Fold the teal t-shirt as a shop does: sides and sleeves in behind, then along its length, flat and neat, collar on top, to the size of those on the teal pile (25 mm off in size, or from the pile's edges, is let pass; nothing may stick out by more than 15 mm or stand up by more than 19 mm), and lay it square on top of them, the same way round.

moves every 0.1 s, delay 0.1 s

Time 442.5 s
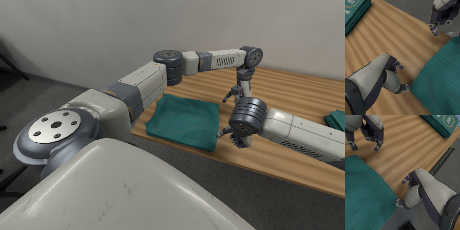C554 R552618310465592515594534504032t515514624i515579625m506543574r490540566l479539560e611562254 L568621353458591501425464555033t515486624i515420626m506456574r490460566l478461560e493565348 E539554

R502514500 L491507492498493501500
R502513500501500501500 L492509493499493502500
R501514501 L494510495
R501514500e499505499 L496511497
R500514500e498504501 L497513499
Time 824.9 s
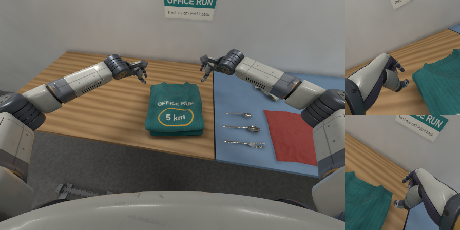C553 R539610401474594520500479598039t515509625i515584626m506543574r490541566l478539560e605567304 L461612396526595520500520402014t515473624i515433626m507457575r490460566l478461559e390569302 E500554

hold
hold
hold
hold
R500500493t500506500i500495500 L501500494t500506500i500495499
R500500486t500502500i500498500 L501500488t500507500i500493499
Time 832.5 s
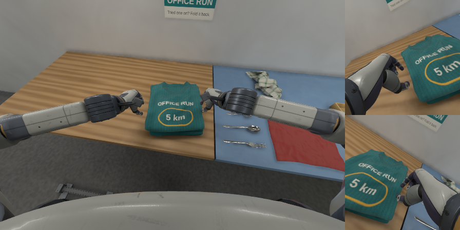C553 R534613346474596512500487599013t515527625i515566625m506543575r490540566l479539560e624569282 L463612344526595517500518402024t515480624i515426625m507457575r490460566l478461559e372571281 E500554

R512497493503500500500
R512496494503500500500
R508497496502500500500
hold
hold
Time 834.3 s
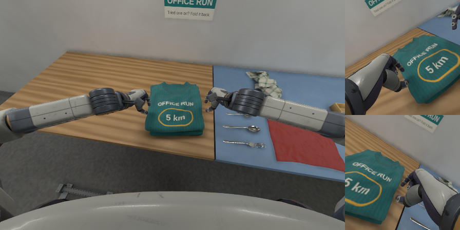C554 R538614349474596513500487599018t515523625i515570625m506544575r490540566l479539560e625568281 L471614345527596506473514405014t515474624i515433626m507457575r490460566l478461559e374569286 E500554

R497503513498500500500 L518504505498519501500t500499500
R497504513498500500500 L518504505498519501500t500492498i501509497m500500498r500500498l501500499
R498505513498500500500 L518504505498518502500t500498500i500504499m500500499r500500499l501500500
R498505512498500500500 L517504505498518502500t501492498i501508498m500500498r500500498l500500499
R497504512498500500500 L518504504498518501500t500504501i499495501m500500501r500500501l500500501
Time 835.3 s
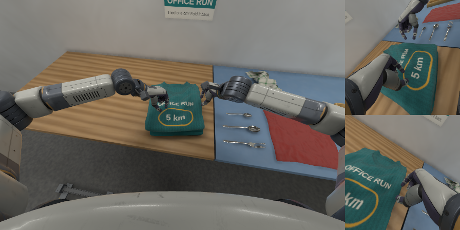C553 R535618362474596506500494600018t515523625i515570625m506544575r490540566l479539560e619570290 L489618349518597485421505439009t515470624i515436625m507457574r490460566l479461559e389565302 E500554

R498504513497500500500 L518504504498518501500e524504517
R497504513 L518505504498519501500e525506516
R497504512498500500500 L518505504499519501500
R497504512498500500500 L518504504499518502500
R498504513498500500500 L518504504498518502500
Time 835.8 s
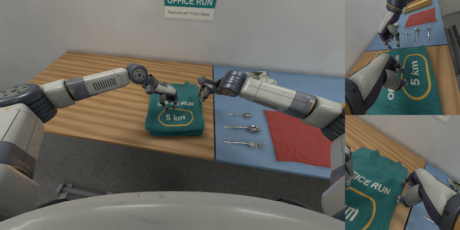C554 R534620368474597502500498600018t515523625i515570625m506544575r490540566l479539560e615570294 L498620351510597477406502467009t515470624i515436625m507457574r490460566l479461559e402568310 E500554

R497506512498500500500 L518506504498517501500
R499512508 L512512503499511501500
R499518503 L504518501
R499517500 L499516499500501500500
R498512499 L499511499
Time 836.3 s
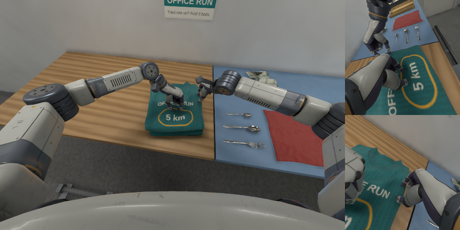C554 R533626371474597500499500600018t515523625i515570625m506544575r490540566l479539560e612573296 L502626352504597474402500483009t515470624i515436625m507457574r490460566l479461559e411572314 E500554

R499509500 L500507500
R500509500 L500507500
R499508500 L500506500
R499508500 L500506500
R498508500 L500506500
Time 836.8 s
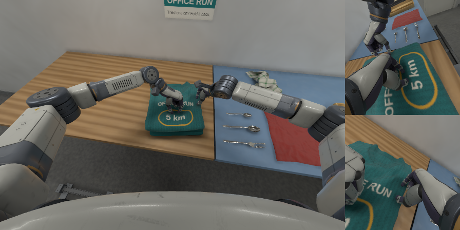C553 R532630371474597500500500600018t515523625i515570625m506544575r490540566l479539560e611575296 L502629352505597474402500483009t515470624i515436625m507457574r490460566l479461559e411574313 E500554

R499508500 L500506500
R499506500 L500504500
hold
hold
R500499500
R500494500i500501500 L500496500t500501500
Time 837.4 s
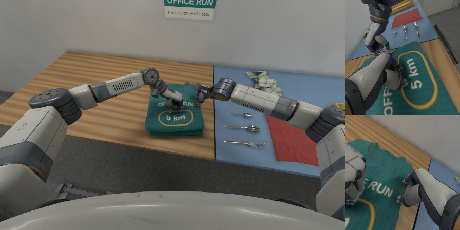C553 R532632371474597500500500600018t515524624i515570625m506544575r490540566l479539560e611576296 L502631352505597474402500483009t515470624i515436625m507457574r490460566l479461559e412575313 E500554

R500489500e502491502 L500492501
R500486500e502491502 L500489501
R500485500e502492501 L500488500
R500482500 L500484500
R500480500 L500481500e498488503
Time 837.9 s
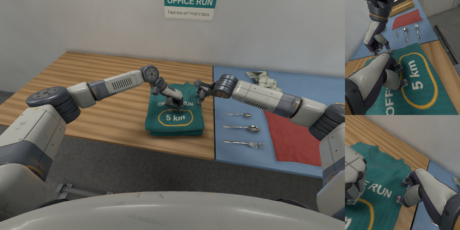C553 R532627371474597500500500600019t515523625i515571625m506544575r490540566l479539560e612573296 L502627352505597474402500483010t515471624i515436625m507457574r490460566l479461559e411573313 E500554

R500486500 L500486500e498490502
hold
hold
hold
hold
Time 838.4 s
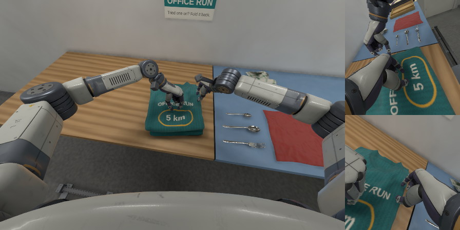C553 R532622371474597500500500600019t515523625i515571625m506544575r490540566l479539560e612571297 L502622352505597474402500483010t515471624i515436625m507457574r490460566l479461559e410570314 E500554

hold
R498500492t500506500i500495500 L496500504500492500500t500499500
R497499484 L492499508500485500500t501494499i501504499m500500499r500500499
R496499479i500495500 L489499511500480500500t500498500i500501500m499500500r499500500
R496498479t500503499i500496499m500500499r500500499 L490499511500480500500t500493498i501506498m500500499r500500499l500500499
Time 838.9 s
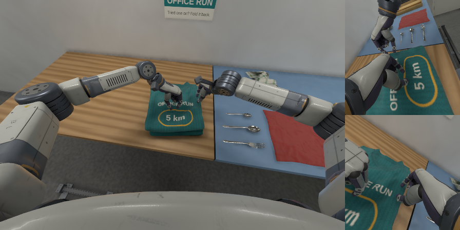C554 R531622366474597500500500600011t515529625i515566625m506543575r490540566l479539560e614572295 L500622354509597475406500466005t516468624i516438625m506456574r490460566l479461559e406569312 E500554

R496499479t500509498i501491498m500500497r500500498l500500498 L490499511500480500500t499501501i499499501m500500501r500499500l500501500
R496500480t500502499i500497499m500500499r500500499l500500499 L490499511500480500500t500495499i500503499m500500499r500500499
R496500480t501506499i501494499m500500499r500500498l500500498 L490499511500480500500t501490497i501509497m500500497r500500497l500500498e486489495
R496499479t500495501i499504501m500500502r500500501l501500501 L491499511501480500500t500502501i500499501m500500501r500500501l501500500
R496499479e505497496 L490499511501479500500t499506501i499495502m500500502r500500501l500500501
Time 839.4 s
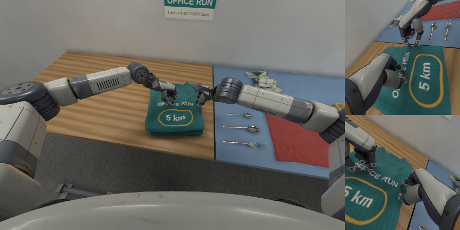C554 R529621356474597500500500600002t516534623i516560624m506543573r490540565l478539558e616572292 L495622360517597480423500436000t516461622i516445623m506457572r490460564l479461558e400565310 E500554

R496501481e503498497 L491501510500481500500t499508502
R497509488 L494509507500487500500
R499517495 L498517503
R500518499 L500517501
R499512500 L500511500
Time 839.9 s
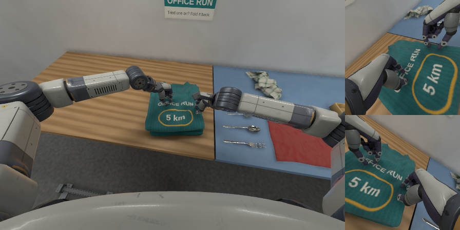C554 R528626351474597500500500600009t515529624i515564625m506544574r490540566l479539560e617574290 L493626363520597484436500423006t515468624i515438625m506456575r490460566l478461560e398566309 E500554

R499508500 L500507500
R499507500 L500506499
R500507500 L500507500
R500507501 L500507500
R500508500 L500507500
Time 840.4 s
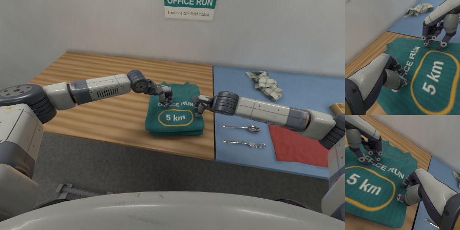C553 R528630351474597500500500600009t515529624i515564625m506544574r490540566l479539560e616576290 L493630363520597484436500423006t515468624i515438625m506456575r490460566l478461560e399567309 E500554

R499508500 L500506500
hold
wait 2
R500500500
R500495500i500501501 L500496500
R500490500 L500492500
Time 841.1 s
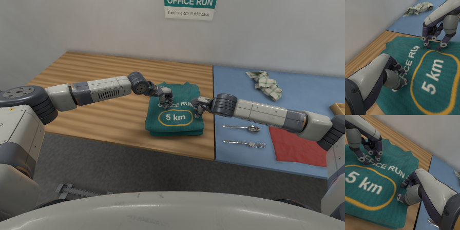C553 R528632351474597500500500600009t515529624i515564625m506544574r490540566l479539560e616577290 L493631363520597484436500423006t515468624i515438625m506456575r490460566l478461560e399568309 E500554

R500487500 L500489500
R500486500 L500488500
R500483500i500499499 L500483500e497488501
R499480501500501500500t500496500i500503499 L498480498499499500500
R496485506500506500500 L491485490499492500500
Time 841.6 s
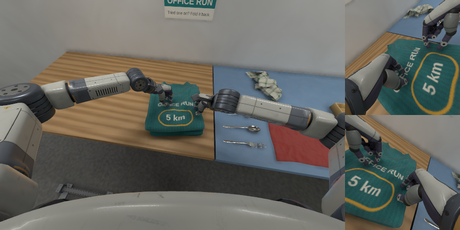C554 R528624351474597500500500600010t515529624i515564625m506543574r490540566l479539560e616574291 L493625363520597484436500423006t515468624i515438625m506456575r490460566l478461560e398564309 E500554

R492493512500510500500e486500515 L483494480500485500500
R489499516500513500500e482503518 L477499475500481500500
R488499516500513500500 L476500474500480500500
R489500516500514500500 L477500474500480500500
R490499517500514500500 L478499474500480500500
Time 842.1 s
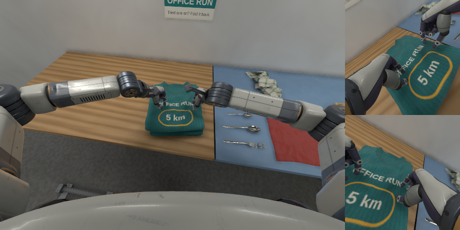C553 R524621357474597505518500598015t515525624i515568625m506543574r490540566l479539560e608575299 L484622353524597490459500409006t515468624i515438625m506456575r490460566l478461560e386564300 E500554

R489499516500514500500 L478499473500480500500
R489499516500514500500 L477499473500480500500
R489499516500513500500 L477500474499480500500
R490501515500512500500 L479501476499481500500
R494509510500508500500 L487509484500488500500
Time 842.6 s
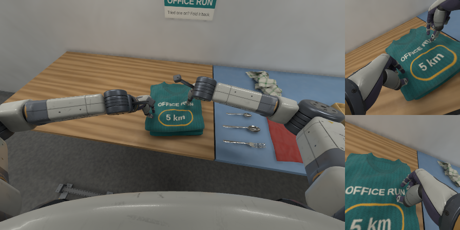C553 R518621366476596510541500591015t515525624i515568625m506543574r490540566l479539560e596578306 L472621340526597498492500400006t515468624i515438625m506456575r490460566l478461560e378567290 E500554

R498517504 L495517493500495500500
R500517501e498505499 L499519499
R500512500e498502500 L501514501
R500507500 L500510501
R500507500 L500510500
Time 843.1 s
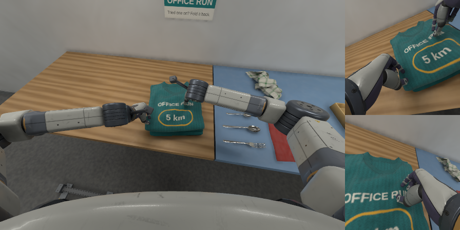C554 R517627367477597511545500589015t515525624i515568625m506543574r490540566l479539560e594581306 L470628338526597500500500400006t515468624i515438625m506456575r490460566l478461560e377571289 E500554

R500507500 L500510499e501501501
R500507500 L500509500
R500507500 L501507500
R500507500 L502506500
L502503500
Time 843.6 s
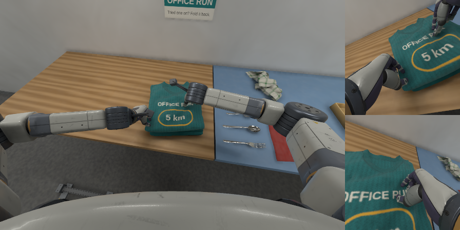C554 R517630367476596512545500589015t515525624i515568625m506543574r490540566l479539560e594582306 L470632337526597500500500400006t515468624i515438625m506456575r490460566l478461560e378572289 E500554

L503501500
L503500500
Ri500501501 L503500500
R500496500i499501501 L502495500
R500492500 L501489500
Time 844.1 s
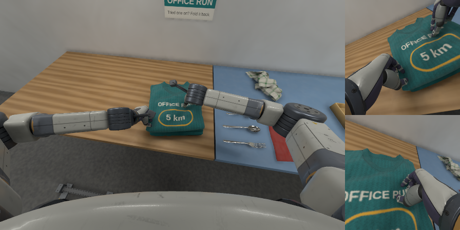C553 R517631367476597511545500589015t515526624i515568626m506543574r490540566l479539560e594582306 L471632337526597500500500400006t515468624i515438625m506456575r490460566l478461560e379572290 E500554

R500488500 L500485500t501501500
R500487500 L500484500
R500483500 L500482500
R502480499 L499479501
R507482492502496499500e513489497 L497482502501500500500t499500500
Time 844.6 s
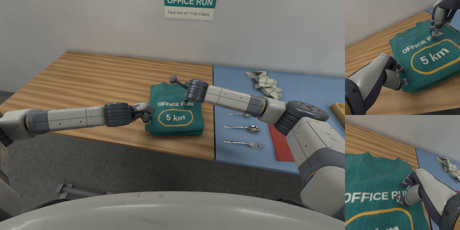C553 R517624367476597512545500589016t515525624i515569626m506543574r490540566l479539560e594580307 L472625337526597500500500400007t516469624i515438625m506456575r490460566l478461560e378569290 E500554

R514487485503492499500e524489489 L495487503503500500500
R518491480504489499500 L494491504504500500500
R519492480504489499500 L494491504504500500500
R518492480504488499500 L494492504504500500500
R518492480504489499500 L493492505504500500500
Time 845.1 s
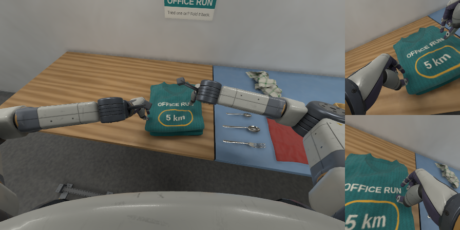C553 R524619360476596514532494595016t515525624i515569626m506543574r490540566l479539560e608576299 L469619339526596505500505400007t515469624i515438625m506456575r490460566l478461560e375567288 E500554

R518492480504489499500 L493492505505500500500
R519492480504489499500 L493492504505500500500
R519491480504488499500 L494492504504500500500
R519491480504488499500 L494492504504500500500
R518492480504489499500 L493491504504500500500
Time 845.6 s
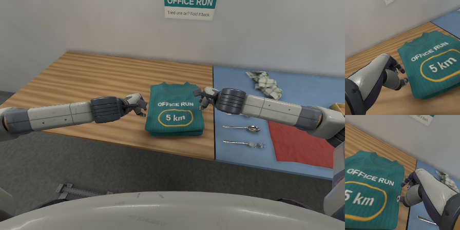C553 R533614350475596516512487598016t515525624i515569626m506543574r490540566l479539560e622571285 L466615342526596512500513401007t515469624i515438625m506456575r490460566l478461560e373565285 E500554

R517493481503490499500 L493492504504500500500
R511495487502493500500
hold
hold
hold
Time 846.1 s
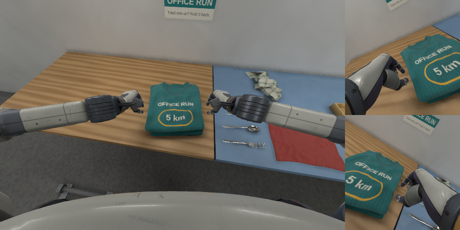C553 R539612343474595517500482598016t515525624i515569626m506543574r490540566l479539560e628567277 L463612343526595517500517402007t515469624i515438625m506456575r490460566l478461560e372565283 E500554

L500500500
R500500501t500504500i501495499 L500500501t500505500i499495500
R499501508499500500500t500505499i501491498m500500499 L499501510499501500500e501494504
R498503515498500500500t500503500i500496499m499500500e495498511 L498503520499503500500i500496500e504494506
R497505521498500500500t501505499i501493499m500500499r500500499l500500499 L498504527498504500500i500498500
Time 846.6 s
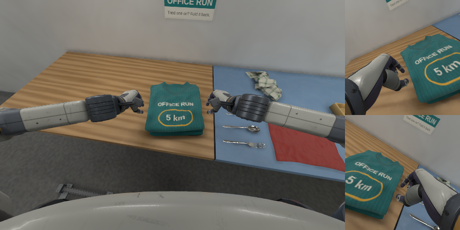C553 R539612346474595516500483599009t515529624i516563625m506543574r490540566l479539560e627567279 L463612346526595516499517401013t515473624i515434625m506456575r490460566l478461560e372563285 E500554

R497505521498500500500t500500501i500502501m500500501r500500501l499500500 L498505527498504500500
R497504520498500500500t500505499i501495499m500500499r500500499l500500499 L498504526498504500500
R498504519498500500500t499498501i499504501m500500501r500500501l500500501 L498504525498504501500
R497504520498500500500 L498504526498504501500
R497505520498500500500i499504501 L498504527498504500500
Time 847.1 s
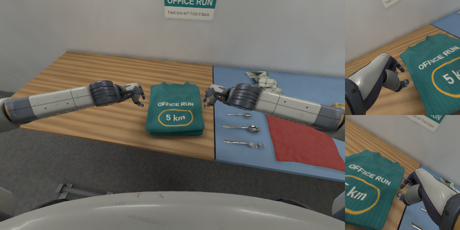C553 R537614355474596512500487599006t515531624i516562625m506543574r490540566l479539559e623568285 L462615359526596510492513401014t515474624i515433625m506456575r490460566l478461560e375562289 E500554

R497504520498500500500t500499500 L498504526498504500500
R497504520498500500500 L498504526498504500500
R497504520498500500500 L498504526498504500500e510494513
R497504520498500500500 L497504526498504500500
R498505520498500500500 L497504526498504501500
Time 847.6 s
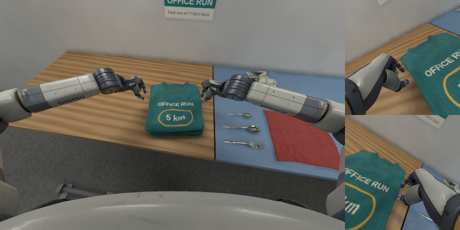C553 R536616365474596508500491600009t515529624i515564626m506543575r490540567l478539560e618569291 L461617372527596504485509402014t515474624i515433625m506456575r490460566l478461560e380560295 E500554

R497505520498500500500e489498513 L498505526498504501500
R497504520498500500500 L498505526498504500500
R497504520498500500500r500500499 L498504526498504500500
R497505519498500500500 L498504526498504500500
R497504520498500500500 L498504526498504501500
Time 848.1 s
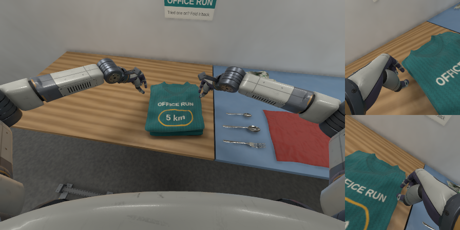C553 R534619375474596504500495600009t515529624i515564626m506543575r490540566l478539560e613569297 L460619384526597498477504403014t515474624i515433625m506456575r490460566l478461560e387560302 E500554

R497504520498500500500 L498504526498504501500
R497504520498501500500 L498505526498504500500
R497504520498501500500 L498505526498504500500
R497505518498500500500 L498506524498504501500
R499511512 L499511518499503501500
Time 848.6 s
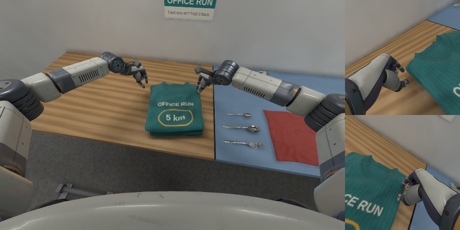C553 R533621385474596501500499600009t515530624i515564626m506543575r490540566l478539560e606569303 L459621397525596493470500404014t515474624i515433625m506456575r490460566l478461560e397563309 E500554

R500518505 L499518510500503500500e513508506
R500517500 L499522505
R500512500 L499521504501502500500
R500509500 L500518502
R500509500 L501515501
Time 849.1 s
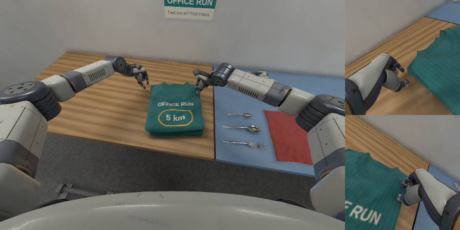C553 R532628387474597500500500600009t515530624i515564626m506543575r490540566l478539560e604572303 L459630402525597491466500406014t515474624i515433625m506456575r490460566l478461560e403568311 E500554

R500508500 L502513500
R500508499e499500501 L502511500
R500509500 L503508500
R500508500 L505503500
R499505500 L506500500
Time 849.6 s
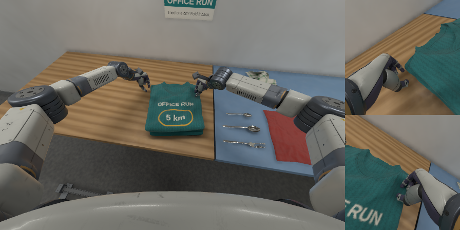C553 R532632387474597500500500600009t515530624i515564626m506543575r490540566l478539560e603573303 L460636402525597491466500406014t515474624i515433625m506456575r490460566l478461560e405571311 E500554

R498502500 L506500500
R497501500 L506500500
R496501500 L505500500
R496500500 L506500500
R496499500 L506500500
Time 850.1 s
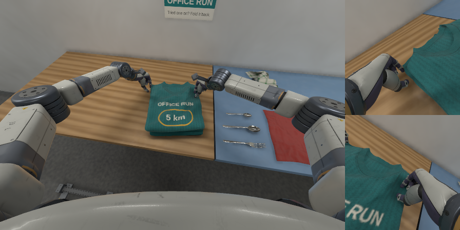C553 R531633387474597500500500600009t515530624i515564626m506543575r490540566l478539560e602574304 L463636402525597491466500406014t515474624i515433625m506456575r490460566l478461560e406570312 E500554

R498494500 L506500500
R499489500 L505500500
R500485500 L505500500
R500484500 L506500500
R500482500 L506499500
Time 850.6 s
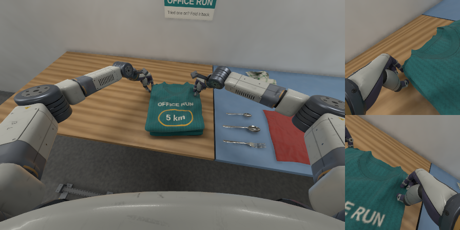C553 R530628387474597500500500600009t515530624i515564626m506543575r490540566l478539560e603572304 L466636402525597491466500406014t515474624i515433625m506456575r490460566l478461560e407571312 E500554

R499481501 L506500500
R495486503
R490493506 L501500500
R486498508 L496500500
R486499509 L493500501
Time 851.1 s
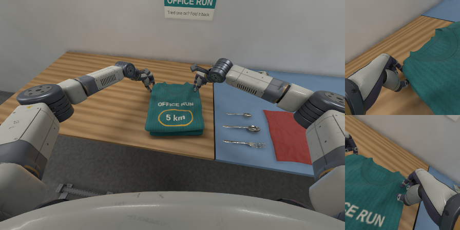C553 R528622388474597500500500600009t515530624i515564626m506543575r490540566l478539560e600570307 L467635402524597491466500406014t515474624i515433625m506456575r490460566l478461560e408570313 E500554

R486499509 L491500500
R487500508 L491500500
R492508505e491501505 L491500500
R497516502e495504502 L491498500
R500516500 L494491499500499500500
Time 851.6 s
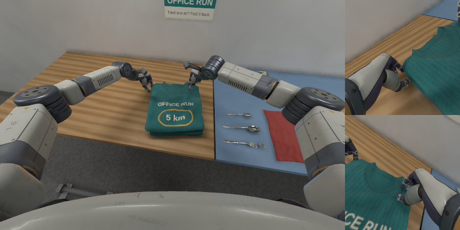C553 R522624392474597500500500600009t515530624i515564626m506543575r490540566l478539560e595571310 L463635402525597491466500406014t515474624i515433625m506456575r490460566l478461560e406571312 E500554

R500512500 L497482499500497500500e491486499
R500508500 L498477498500496500500e491482501
R500507499 L498477498500496500500
R500507500 L499478498500496500500
R500508500 L500479497500495500500t500495500i500505500
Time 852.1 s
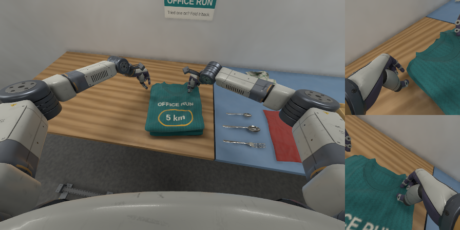C553 R522629392474597500500500600009t515530624i515564626m506543575r490540566l478539560e595573309 L461626401525597493471501404014t515474624i515433625m506456575r490460566l478461560e401564311 E500554

R500508500 L507487489499495500500t501494499i501505499m500500499l501500499
R500507500 L516494480499494500500t500496500i500504500l501500500
R500505500 L522499475500494500500t501493498i501507498l501500499
L523500475500494500500t500500501i500500501l500500501
L523501475500494500500t501494499i501506499m500500499r500500499l500500499
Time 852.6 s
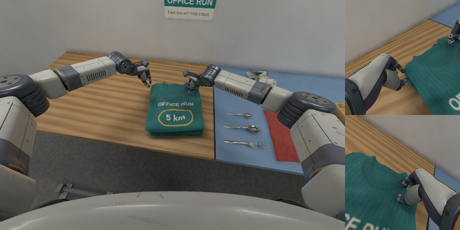C553 R522632392474597500500500600009t515530624i515564626m506543575r490540566l478539560e594574309 L466622395525597495480500402006t515468624i516439625m506456574r490460566l479461559e397560310 E500554

R500499500 L522501475500494500500t499503501i499497501m500500501r500500501l500500501
R500495500 L523500475500494500500m500500501e501498501
R501490500 L523500475499493500500t499503501r500500501e503499502
R501487500 L523499475499493500500e505501503
R500486500 L523500474500494500500e506504503
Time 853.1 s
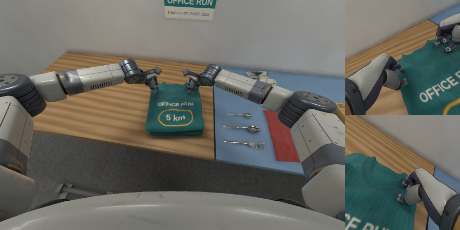C553 R522629392474597500500500600009t515530624i515564626m506543575r490540566l478539560e595573309 L479622381526597498492500400007t515469624i515438625m506456575r490460567l479461560e398560310 E500554

R499483500 L523500475500494500500e506504503
R500481500 L521500476500494500500e508504504
R500487500 L514500484
R500495500
hold
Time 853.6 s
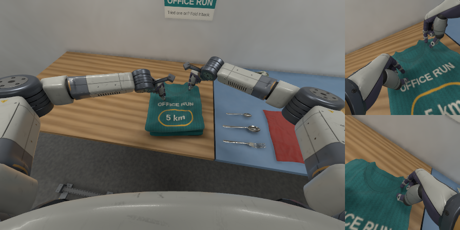C553 R522623392474597500500500600009t515530624i515564626m506543575r490540566l478539560e595570310 L488622371526597501500501400006t515468625i515438625m506456575r490460567l479461560e400561311 E500554

L500501501
hold
hold
hold
hold
hold
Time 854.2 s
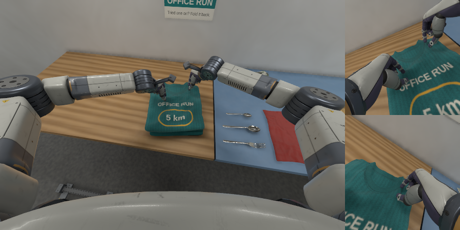C553 R522623392474597500500500600009t515530624i515564626m506543575r490540566l478539560e596570310 L488622371526597500500500400006t515468625i515438625m506456575r490460567l479461560e400561311 E500554

R499500494500494500500t500498500i500502500 L501509500
R497499487500488500500 L501517500
R497499484500485500500t500498500 L500517499
R497500484500485500500 L500511500
R497500483500485500500 L499507500
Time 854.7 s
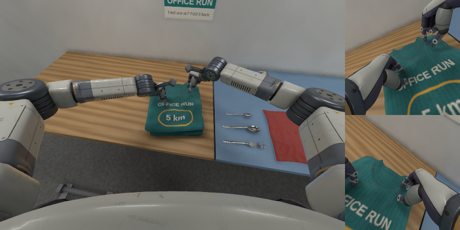C553 R521622386474597496482500598012t515527624i515566626m506543575r490540566l478539560e599570307 L488627371526597500500500400006t515468625i515438625m506456575r490460567l479461560e401565311 E500554

R497500483500485500500 L500507500
R497500483500485500500 L500507500
R496500484499485500500 L500507500
R496500484499485500500 L500506500
R496500484500485500500 L500506500
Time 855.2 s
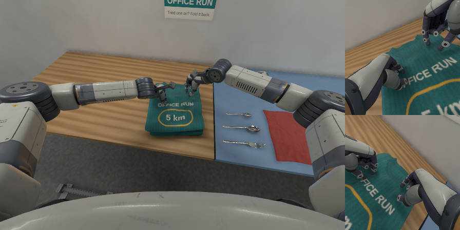C553 R519622377477597489457500590012t515527624i515566626m506543575r490540566l478539560e602570305 L488631371526597500500500400006t515468625i515438625m506456575r490460567l479461560e402567311 E500554

R497500483500485500500e506496497
R497499483500485500500e504497498
R497499484500485500500
R496500484499485500500 Lt501501500
R496501484499485500500 L500497500
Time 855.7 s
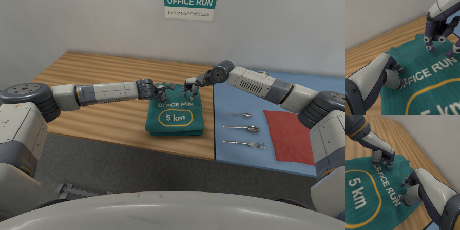C553 R518622369481597483435500576012t515527624i515566626m506543575r490540566l478539560e604569304 L488632371526597500500500400006t515468625i515438625m506456575r490460567l479461560e402567311 E500554

R496500484500485500500 L500492500
R496500483500485500500 L500489500i500499500
R496499483500485501500 L500487500e497489501
R496499483499485500500 L500484500
R496500483500485500500 L498481500t500506500i500494500
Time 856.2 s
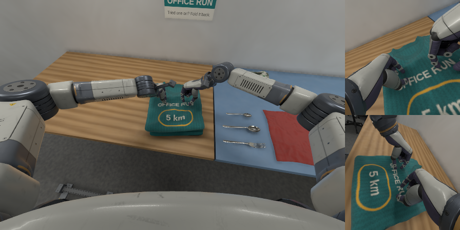C553 R516622360485597479418500557012t515527624i515566626m506543575r490540566l478539560e604571303 L488626370526597500500500400007t516469624i515438625m506456575r490460567l479461560e401563311 E500554

R496500484500485500500 L491486498
R496500483500484500500 L483493496
R496499483499485500500 L478498495
R496501484499486500500 L476499494
R498509490500491500500e497502502 L476500494
